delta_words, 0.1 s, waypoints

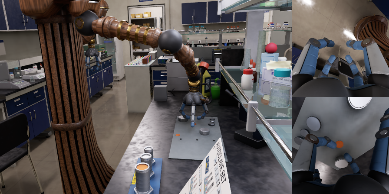R 275 563 1423, -1 100 -1, -97 -1 22, 40, tips 0 -30 163, 144 0 160, 0 30 163, -146 0 157. L -482 324 2152, -1 100 0, 92 0 -38, 60, tips 0 40 179, 39 0 178, 0 -39 178, -39 0 178. Base. Camera 606, -1 27 96, 100 4 0

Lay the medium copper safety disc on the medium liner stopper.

R right 3 down 11 away 5 tipright 1 close 1t500500500i503500498m500500500r500500501 L right 0 tipaway 0 close 1t500500500i500500500m500500500r500500500 B500500500
